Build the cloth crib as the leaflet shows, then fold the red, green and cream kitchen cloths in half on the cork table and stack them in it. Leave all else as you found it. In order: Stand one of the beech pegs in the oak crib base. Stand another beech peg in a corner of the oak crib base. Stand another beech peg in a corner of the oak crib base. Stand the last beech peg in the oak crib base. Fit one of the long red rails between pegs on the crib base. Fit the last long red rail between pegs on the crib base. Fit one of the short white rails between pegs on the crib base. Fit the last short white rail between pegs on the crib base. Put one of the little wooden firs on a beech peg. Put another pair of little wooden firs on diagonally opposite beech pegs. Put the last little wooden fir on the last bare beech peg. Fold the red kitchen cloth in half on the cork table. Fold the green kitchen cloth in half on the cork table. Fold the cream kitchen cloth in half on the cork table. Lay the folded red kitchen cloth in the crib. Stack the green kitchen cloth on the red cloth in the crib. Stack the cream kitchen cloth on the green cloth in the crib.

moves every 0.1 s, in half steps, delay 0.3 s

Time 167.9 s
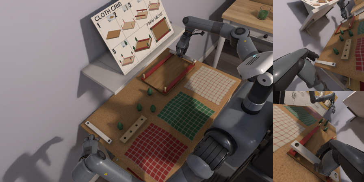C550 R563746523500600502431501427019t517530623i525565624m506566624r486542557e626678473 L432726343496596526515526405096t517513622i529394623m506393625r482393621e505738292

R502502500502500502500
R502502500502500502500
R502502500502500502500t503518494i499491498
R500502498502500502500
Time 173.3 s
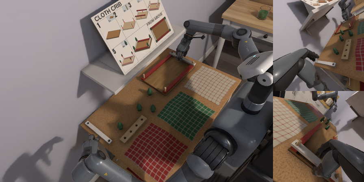C550 R564752523497600505431501427039t517519623i526575625m506575625r487540566e629680473 L432726343496596526515526405096t517513622i529394623m506393625r487459585e505738292

R500486500t500491500i501508500m500508500e498488500 L501502506498504500500t500492502i499508501m500508500
R500472500m500508500 L499506514498510502500t500488502i499511501m500512500
R500460496500504500500 L498512522496514502500t500490501i499511500m500512500
R497458490500508500500t500498500 L498516528494518503500t500489500i499511500m500512500
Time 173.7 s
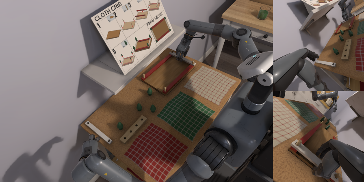C550 R564752523497600505431501427042t517518623i526576625m506576625r487540566e629680473 L432726343496597526515526405096t517512622i529395624m506395625r487460567e505737292

R493468485500516500500 L501516534492522503500t500491500i499512500m500512500e482482500
R490482477498524500500 L499518538492524505500t500490500i499512500m500512500e479474492
R488492473496528500500 L499518538492524505500t500489500i499511500m500512500e478476500
R487496469496530500500 L499518538492526505500t500491500i500505500m500505500
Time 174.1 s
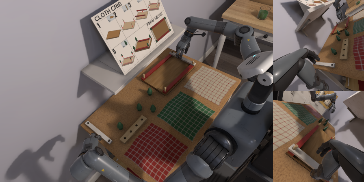C550 R563744522497600505429501429056t517510623i527583625m506583625r487540566e631676473 L432729347497597523505524403074t517499624i528409625m506408625r487459567e503736293

R487498469498530500500 L499520540492526503500t500502500i500501500m500501500
R487498469498530500500 L497520540492524503500t500494499i500506499m500505499r500500499
R485498469498530500500e529478487 L499520538492524505500t500500499i500502500m500502500r500501500
R485498469498530500500 L499518538492526505500t500496500
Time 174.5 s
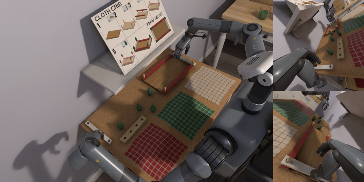C550 R561742517498600504417501444056t517510623i527583625m506583625r487540566e639672471 L432733355497598518486517402048t517486624i526422625m506422625r487459567e498731294

R487496471498530500500 L499518538494526504500t500492500i500502500m500503500e478478522
R487498471496530500500 L499520538492524505500t500498500i500499500m500499500e477470514
R487498469496530500500 L499522538492524505500m500499500e478474522
R487498469498530500500 L499526538494524504500
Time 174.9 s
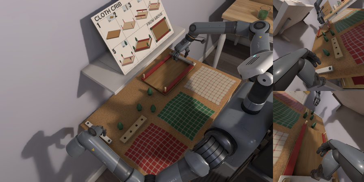C550 R557742509499600503405500467056t517510623i527583625m506583625r487540566e647667468 L432738365498599512465510407043t517484624i526425625m506424625r487460567e492726301

R485498469498530500500 L499534534494524504500
R485498469498530500500 L499542530492524505500
R490498475498526500500 L500540524494522504500
R490498479498520500500 L500536518496518502500
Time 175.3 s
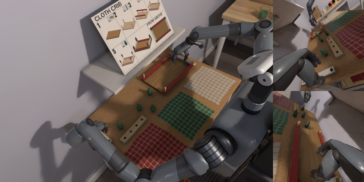C550 R555741504500600502401500487056t517510623i527583625m506583625r487540566e651665466 L431742372497600507451505413042t517482623i526424625m506424625r487460567e489723305

R495498484498514500500 L499524512498512502500
R495498490500510500500 L501516508498506502500
R497500494500506500500 L501510506500504502500
hold
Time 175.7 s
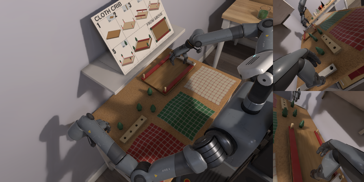C550 R552741498500600500400500507056t517510623i527583625m506583625r487540566e653663464 L431751378495600503436500423042t517483623i526424625m506424625r487460567e487722313

L500502502
hold
R500500500500502500500
hold
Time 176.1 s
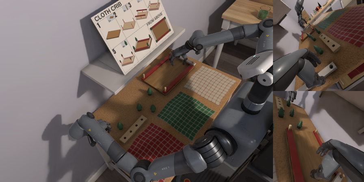C550 R551741497500600500401500511056t517510623i527583625m506583625r487540566e654663464 L431753379494600504434499425042t517483623i526424625m506424625r487460567e487722314

R502500500500500500500
hold
R500500500
hold
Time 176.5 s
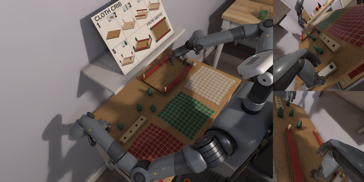C550 R551741497500600500401500511056t517510623i527583625m506583625r487540566e654663464 L431753379494600504434499425042t517483623i526424625m506424625r487460567e487722314

L500504498
L500508498
L500512498
L500516498
L500520498
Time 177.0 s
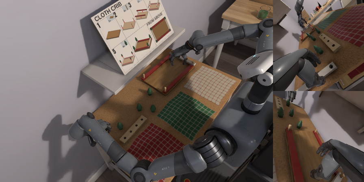C550 R551741497500600500401500511056t517510623i527583625m506583625r487540566e654663464 L431754379494600504434499425042t517483623i526424625m506424625r487460567e487722314

L500520498
L500516498
L500512498
L500508498
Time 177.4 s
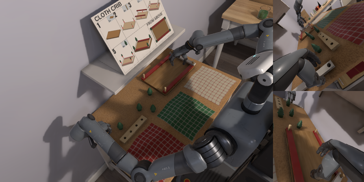C550 R551741497500600500401500511056t517510623i527583625m506583625r487540566e654663464 L431757378494600503434499425042t517483623i526424625m506424625r487460567e487723314

L498508498498500500500
hold
hold
hold
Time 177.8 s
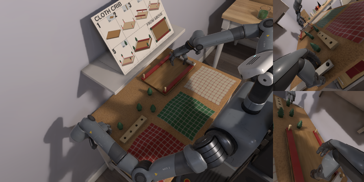C550 R552741497500600500401500511056t517510623i527583625m506583625r487540566e654663464 L431759378494600504434499425042t517483623i526424624m506424625r487460567e488724314

L500504498t500495500i500505500m500505500
L500502498t500489500i499511500m500511500
Lt500488500i499512500m500512500
L498502498t500494500i499511500m500505500
Lt500497500m500504500
Lt500498499i500501499m500503499
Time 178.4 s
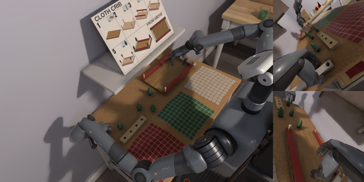C550 R551741497500600500401500511056t517510623i527583625m506583625r487540566e654663464 L431759378494600503434499425029t517476624i526429625m506431625r487460567e488724314

Lt501489497i500504498m500506497r500499498
Lt502482494i499507497m500509496r500500497
Lt502482494r500500497
Li499508498r500500497
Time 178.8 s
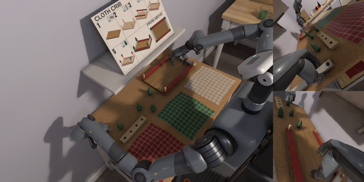C550 R551741497500600500401500511056t517510623i527583625m506583625r487540566e654663464 L431759378494600503434498425021t517473623i525434625m506435625r487460566e488724314

Lt501483495i499510498m500511496r500500497
Lr500500497
Lr500500497
hold
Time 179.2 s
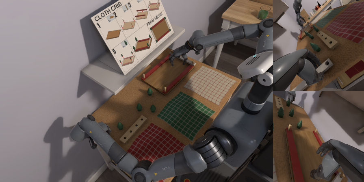C550 R551741497500600500401500511056t517510623i527583625m506583625r487540566e654663464 L431759378494600503434498425019t517470623i525434624m506435624r487460563e488724314

Li499508498m500509497r500499497
Lt501484495
L500500500
L500492500t501485496i499507498r500499499
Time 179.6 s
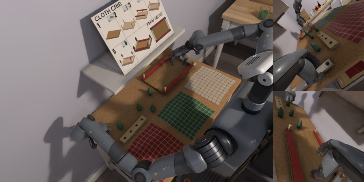C550 R551741497500600500401500511056t517510623i527583625m506583625r487540566e654663464 L431759378494600503434498425019t517471623i525435625m506436624r487459559e488724314

L500480500t501486496
L502464498m500508497r500498499
L506456497
L511454493500502500500t501486496i500506498e494484480
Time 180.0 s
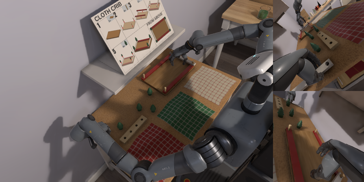C550 R551741497500600500401500511056t517510623i527583625m506583625r487540566e654663464 L431757378494600503434498425019t517471623i525435625m506436625r487458557e487723314

L521458488e495480464
L533464481e502482448
L542470478502502498500e507484441
L546474474e511492445
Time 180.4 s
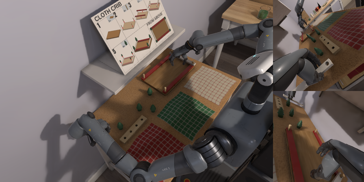C550 R551741497500600500401500511056t517510623i527583625m506583625r487540566e654663464 L433748376494600503434498425019t517471623i525435624m506436625r486457556e486720309

L548476474502502498500t501485495i500507498m500509496
L550476474
L548476474e518492450
L540480476500502498500t502483495i499508498e514478451
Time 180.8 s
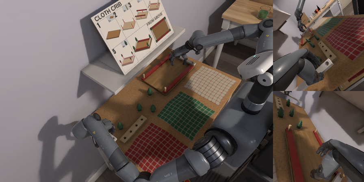C550 R551741497500600500401500511056t517510623i527583625m506583625r487540566e654663464 L443742371494600504433499426019t517471623i525435624m506436625r486457556e489718297

L533486481t502482495m500510496e511482463
L521490488e508492477
L513492491
L508494495
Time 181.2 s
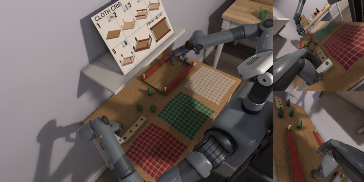C550 R551741497500600500401500511056t517510623i527583625m506583625r487540566e654663464 L451738367495600504432499427019t517471623i525435624m506436624r486457556e491716289

L506498497t501484495
hold
hold
hold
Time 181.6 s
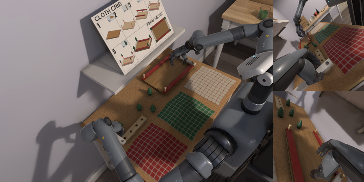C550 R551741497500600500401500511056t517510623i527583625m506583625r487540566e654663464 L454736365495600504432500427019t517471623i525435624m506436624r486457556e493715286

L513498507502502500500t501485496i500507498m500509496
L525498516504502498500
L540498527506502497500
L551498536506504499500
L562498543508504499500
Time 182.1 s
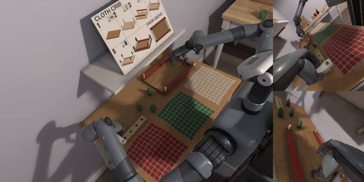C550 R551741497500600500401500511056t517510623i527583625m506583625r487540566e654663464 L455736366495600504432500427019t517471623i525435624m506436624r486457556e493715286

L568498548508504497500
L571498550508504497500
L567496552508504497500
L563498557
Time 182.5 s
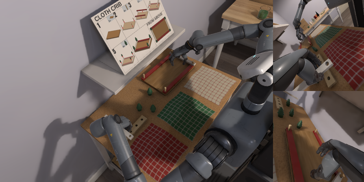C550 R551741497500600500401500511056t517510623i527583625m506583625r487540566e654663464 L467736375497599510430505429019t517471623i525435624m506436624r486457556e495720286

L561500561
L558500563
L558500563
L558500563
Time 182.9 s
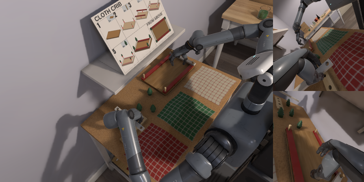C550 R551741497500600500401500511056t517510623i527583625m506583625r487540566e654663464 L480736385498599513428508431019t517471623i525435624m506436624r486457556e494722289

L558500565
L556500565
L556500565
L558500565
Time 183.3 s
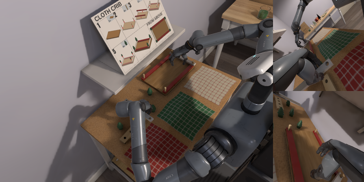C550 R551741497500600500401500511056t517510623i527583625m506583625r487540566e654663464 L494736400499599513428508431019t517471623i525435624m506436624r486457556e490724301

L558500565
L556500565
L556500565
L556500565
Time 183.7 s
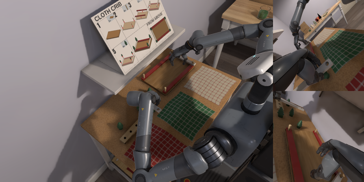C550 R551741497500600500401500511056t517510623i527583625m506583625r487540566e654663464 L505736413499599513428508431019t517471623i525435624m506436624r486457556e489725310

L556500565
L554502566
L550504566
L540508571
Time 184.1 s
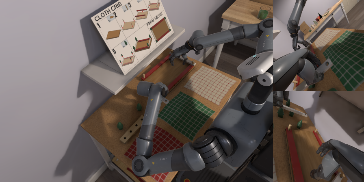C550 R551741497500600500401500511056t517510623i527583625m506583625r487540566e654663464 L517736427499599513428508431019t517471623i525435624m506436624r486457556e489726325

L528514574
L506518574
L486520569
L471518555
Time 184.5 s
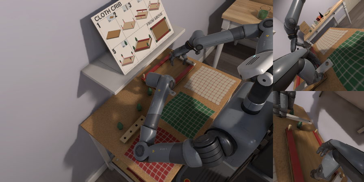C550 R551741497500600500401500511056t517510623i527583625m506583625r487540566e654663464 L528737441499599513428508431019t517471623i525435624m506436624r486457556e491726340

L465512539
L470506527
L479500518
L489500511
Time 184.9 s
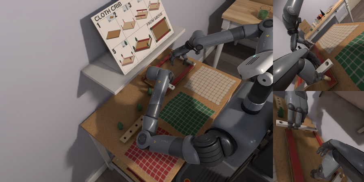C550 R551741497500600500401500511056t517510623i527583625m506583625r487540566e654663464 L527741456499599513428508431019t517471623i525436624m506436624r486457556e494723351

L492500505
hold
L498498500
hold
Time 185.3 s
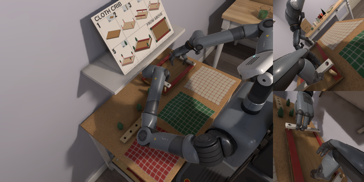C550 R551741497500600500401500511056t517510623i527583625m506583625r487540566e654663464 L522742460499599513428509431019t517471623i525436624m506436624r486457556e495722354

hold
hold
L498500500500500502500
L494498499
L492498497500500502500
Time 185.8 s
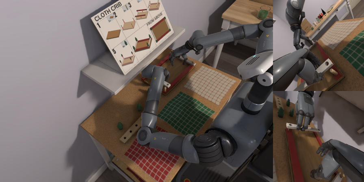C550 R551741497500600500401500511056t517510623i527583625m506583625r487540566e654663464 L522742461499599514428509431019t517471623i525436624m506436624r486457556e495722354

L490498495500498502500
L489498493498498504500
L489498491
L491500491
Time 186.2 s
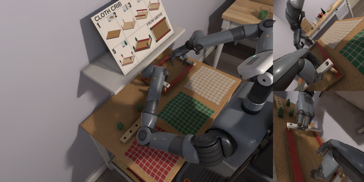C550 R551741497500600500401500511056t517510623i527583625m506583625r487540566e654663464 L520742460497599514429508430019t517471623i525436624m506436624r486457556e494721354

L493502493
L496500496498500500500
L498498498
hold
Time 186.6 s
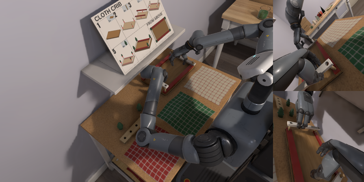C550 R551741497500600500401500511056t517510623i527583625m506583625r487540566e654663464 L518742458496599513429506430019t517471623i525436624m506436624r486457556e494721352

L500500498
hold
hold
hold
hold
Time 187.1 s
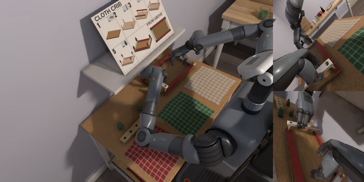C550 R551741497500600500401500511056t517510623i527583625m506583625r487540566e654663464 L518742458496599512429505430019t517471623i525436624m506436624r486457556e493721352

L500500500500500502500i500506498
L500502500
L502504500498502502500
L502504500t502484495i500506499
L502504500498500502500
L500506500496500504500
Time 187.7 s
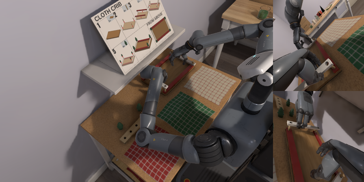C550 R551741497500600500401500511056t517510623i527583625m506583625r487540566e654663464 L517742458495599512429505430019t517471623i525435624m506436624r486457556e493721353

L500506500
L500506500498500502500
L502508500498500502500
L502506500498500502500
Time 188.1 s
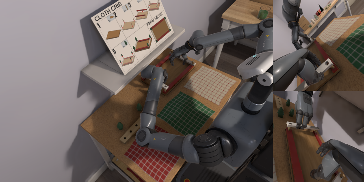C550 R551741497500600500401500511056t517510623i527583625m506583625r487540566e654663464 L518743458493599510428502431019t517471623i525435625m506436624r486457556e494720354

hold
L500502500
Lt501485496
hold
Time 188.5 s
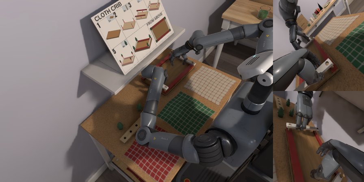C550 R551741497500600500401500511056t517510623i527583625m506583625r487540566e654663464 L518745458492599508428500431019t517471623i525435625m506436624r486457556e494720354

hold
hold
L500502500t501486496
L500504500
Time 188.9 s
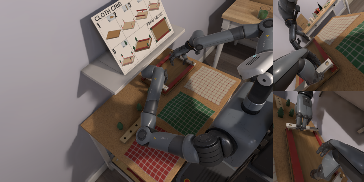C550 R551741497500600500401500511056t517510623i527583625m506583625r487540566e654663464 L518745458492599508428500431019t517471623i525435625m506436624r486457556e494720354

L500508500
L500510500
L500512500
L500514498
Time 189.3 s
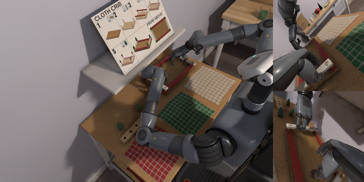C550 R551741497500600500401500511056t517510623i527583625m506583625r487540566e654663464 L518746458492599508428500431019t517471623i525435625m506436624r486457556e494721354

L500514498
L500514500
L500510500
L500508500
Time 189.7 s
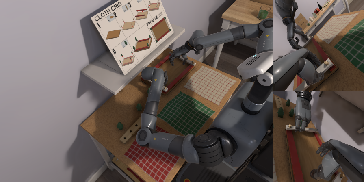C550 R551741497500600500401500511056t517510623i527583625m506583625r487540566e654663464 L518749458492599508428500431019t517471623i525435625m506436624r486457556e494722353

L500504500
L500502500
L500502500
hold
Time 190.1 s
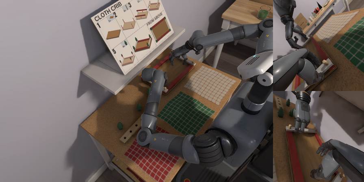C550 R551741497500600500401500511056t517510623i527583625m506583625r487540566e654663464 L518751458492599508428500431019t517471623i525435625m506436624r486457556e495723353

hold
Lt500493498i500503499m500504498
Lt501500500i500501500m500501500
Lt500501500i500499500m500499500
Lt500501500i500498500m500498500
Lt500502500i500497500m500498500
Lt500502500i500497500m500497500
Lt500508500i501492500m500491500r500502504
Lt500507500r500501505
Lr500501505
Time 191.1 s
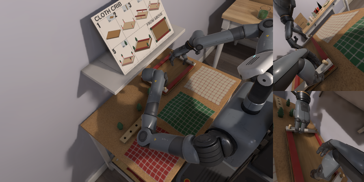C550 R551741497500600500401500511056t517510623i527583625m506583625r487540566e654663464 L518751458492599508428500431024t517474623i525432625m506434624r486457556e495723353

Lr500501505
Lr500501505
Lr500501504
hold
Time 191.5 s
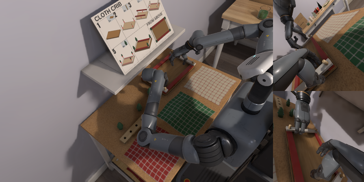C550 R551741497500600500401500511056t517510623i527583625m506583625r487540566e654663464 L518751458492599508428500431039t517481623i526425625m506426624r487458561e495723353

L500498498
Lr500500501
L500498500
hold
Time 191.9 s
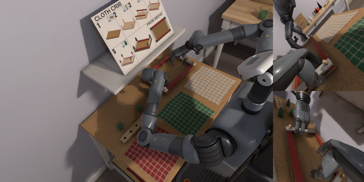C550 R551741497500600500401500511056t517510623i527583625m506583625r487540566e654663464 L518751458492599508428500431040t517481623i526425625m506425624r487460566e495723353

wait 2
L500490500t500506500i501494500m500494500
L500482498t500509500i501491500m500491500
L500474498498498500500
L498474498498494500500
L494480499500488500500
